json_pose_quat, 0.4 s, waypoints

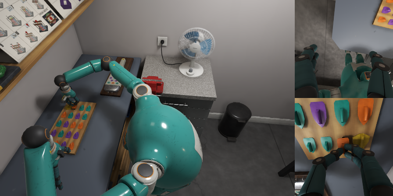R 566 -363 57, -1 -11 -99, 99 -15 1, 1, tips 0 -9 146, 12 9 147, -12 8 147. L 400 189 282, 0 0 -100, 0 -100 0, 126, tips 0 75 145, 12 -74 147, -12 -74 147. Base. Camera 53 495 1002, 0 -69 -73, -100 2 -2
{"right": {"position": [0.566, -0.363, 0.057], "rotation": [0.039, 0.758, 0.650, -0.038], "gripper": 0.001, "thumb": [0.000, -0.009, 0.146], "index": [0.012, 0.009, 0.147], "middle": [-0.012, 0.008, 0.147]}, "left": {"position": [0.400, 0.189, 0.282], "rotation": [0.000, 1.000, 0.000, 0.000], "gripper": 0.126, "thumb": [0.000, 0.075, 0.145], "index": [0.012, -0.074, 0.147], "middle": [-0.012, -0.074, 0.147]}, "base": [0.000, 0.000, 0.000]}

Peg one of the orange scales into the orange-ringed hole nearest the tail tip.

{"right": {"position": [0.541, -0.403, 0.107], "gripper": 0.000, "thumb": [0.000, -0.002, 0.143], "index": [0.012, 0.002, 0.144], "middle": [-0.012, 0.003, 0.144]}}
